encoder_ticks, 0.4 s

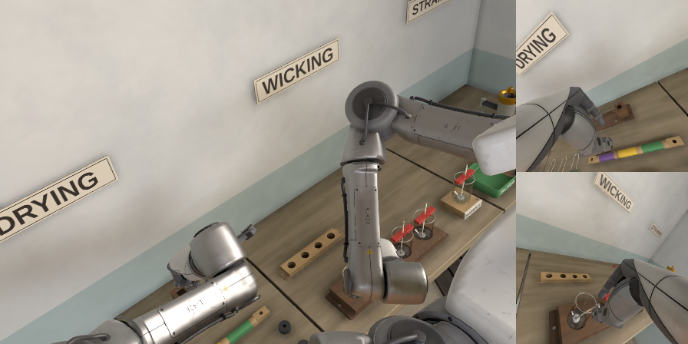R joints 98 9 -109 122 -118 109 2, 409 -42 141, 32 -4 -95, 71 -65 26, 10, tips 15 32 135, 17 68 136, 7 47 80, -11 43 71. L joints 89 82 -106 140 41 -69 107, 553 291 251, 0 0 -100, -97 -26 0, 14, tips 15 -29 134, 16 -71 136, 7 -47 80, -11 -44 71. Torso joints 778. Base. Camera -53 475 1040, 66 -40 -64, -61 -78 -14
3164,2148,812,3434,711,3283,2068,10,15,32,135,17,68,136,7,47,80,-11,43,71,3061,2985,841,3642,2511,1268,3269,14,15,-29,134,16,-71,136,7,-47,80,-11,-44,71,778,0,0,2048

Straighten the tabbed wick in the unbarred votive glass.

3180,2123,771,3415,716,3240,2091,0,17,39,134,18,59,136,7,47,80,-11,43,71,3060,2984,840,3642,2508,1268,3270,14,14,-29,134,17,-70,135,7,-47,79,-11,-44,71,779,0,0,2048
